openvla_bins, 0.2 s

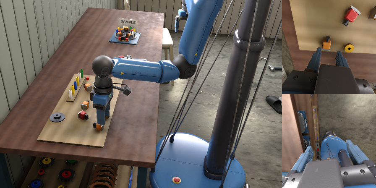R 268 -394 1845, -5 83 55, 99 -2 13, 94. L -145 90 1158, -6 83 55, 23 -53 82, 42. Base. Camera 783, 5 -83 -55

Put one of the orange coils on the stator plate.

128 128 128 128 128 128 255 128 131 125 128 127 127 115 128 128 128
